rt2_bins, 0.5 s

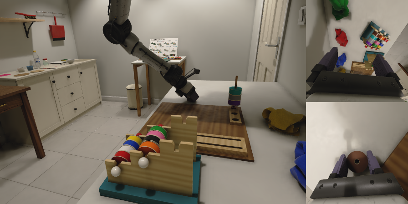R -297 -113 28, -46 45 -77, 71 71 0, 51. L 607 136 402, 0 0 -100, 0 -100 0, 94. Base. Camera 654 6 356, -88 -31 -35, -32 95 -6

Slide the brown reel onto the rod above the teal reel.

0 156 164 174 128 128 128 128 128 128 128 128 128 128 0 128 128 128
